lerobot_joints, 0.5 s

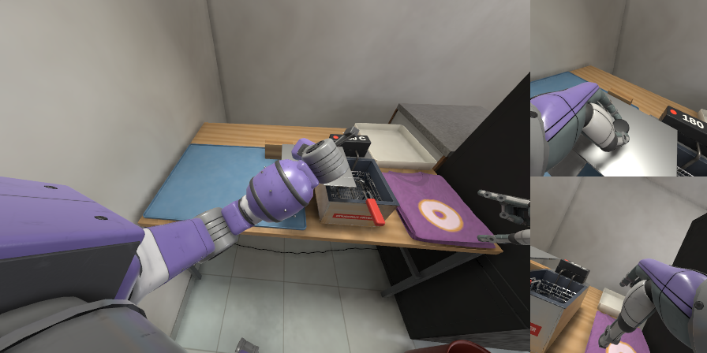R joints 80 80 -95 94 43 17 48, 527 -334 254, 53 40 -74, 73 22 64, 64, tips 15 -8 124, 15 99 126, 6 44 75, -10 40 66. L joints 45 9 -38 105 -20 -96 111, 567 82 259, 65 -28 -71, -40 -92 -1, 13, tips 16 -28 124, 16 -67 125, 6 -45 62, -10 -43 56. Torso joints 524. Base. Head 26 45. Camera 95 36 613, 64 30 -71, 43 -90 0
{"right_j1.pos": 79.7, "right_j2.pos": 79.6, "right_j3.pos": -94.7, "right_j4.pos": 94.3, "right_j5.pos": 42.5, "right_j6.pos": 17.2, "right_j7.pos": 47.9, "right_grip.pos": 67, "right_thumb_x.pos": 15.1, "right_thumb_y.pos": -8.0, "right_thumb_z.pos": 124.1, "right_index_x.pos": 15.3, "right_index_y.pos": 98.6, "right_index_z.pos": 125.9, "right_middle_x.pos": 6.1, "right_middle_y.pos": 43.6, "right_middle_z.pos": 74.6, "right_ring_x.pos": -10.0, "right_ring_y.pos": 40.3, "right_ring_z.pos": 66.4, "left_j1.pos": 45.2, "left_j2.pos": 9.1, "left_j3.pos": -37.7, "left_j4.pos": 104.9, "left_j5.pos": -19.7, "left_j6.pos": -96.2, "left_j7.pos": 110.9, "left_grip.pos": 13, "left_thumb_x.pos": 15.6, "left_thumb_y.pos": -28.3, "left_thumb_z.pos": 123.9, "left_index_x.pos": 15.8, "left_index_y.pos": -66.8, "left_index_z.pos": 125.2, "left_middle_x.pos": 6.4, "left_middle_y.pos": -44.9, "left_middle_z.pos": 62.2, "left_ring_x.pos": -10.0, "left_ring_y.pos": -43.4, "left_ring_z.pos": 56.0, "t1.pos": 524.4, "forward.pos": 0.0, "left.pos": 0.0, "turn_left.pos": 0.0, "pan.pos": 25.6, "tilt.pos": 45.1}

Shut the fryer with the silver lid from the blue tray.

{"right_j1.pos": 79.7, "right_j2.pos": 79.6, "right_j3.pos": -94.7, "right_j4.pos": 94.3, "right_j5.pos": 42.5, "right_j6.pos": 17.3, "right_j7.pos": 47.9, "right_grip.pos": 67, "right_thumb_x.pos": 15.2, "right_thumb_y.pos": -8.0, "right_thumb_z.pos": 124.0, "right_index_x.pos": 15.3, "right_index_y.pos": 101.5, "right_index_z.pos": 125.0, "right_middle_x.pos": 6.1, "right_middle_y.pos": 44.3, "right_middle_z.pos": 74.1, "right_ring_x.pos": -10.0, "right_ring_y.pos": 39.5, "right_ring_z.pos": 65.8, "left_j1.pos": 58.3, "left_j2.pos": -4.1, "left_j3.pos": -47.5, "left_j4.pos": 80.7, "left_j5.pos": -19.8, "left_j6.pos": -93.7, "left_j7.pos": 121.4, "left_grip.pos": 0, "left_thumb_x.pos": 21.6, "left_thumb_y.pos": -68.0, "left_thumb_z.pos": 104.0, "left_index_x.pos": 22.3, "left_index_y.pos": -28.0, "left_index_z.pos": 105.2, "left_middle_x.pos": 6.4, "left_middle_y.pos": -44.4, "left_middle_z.pos": 62.5, "left_ring_x.pos": -10.0, "left_ring_y.pos": -43.4, "left_ring_z.pos": 56.0, "t1.pos": 524.5, "forward.pos": 0.0, "left.pos": 0.0, "turn_left.pos": 0.0, "pan.pos": 25.6, "tilt.pos": 45.1}
